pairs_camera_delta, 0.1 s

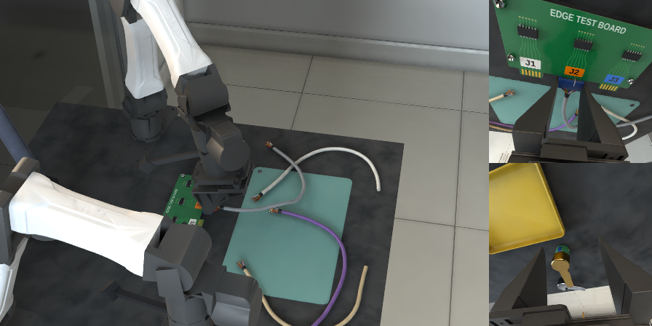R -107 294 1167, 4 78 62, 36 -59 72, 75. L -66 75 1524, 22 75 62, 22 -66 72, 31. Camera 1116, -4 -74 -67

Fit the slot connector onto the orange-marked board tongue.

L: position x=+0 y=+0 z=+0 rotation rx=-0.2 ry=+0.0 rz=-0.1 grip=+15
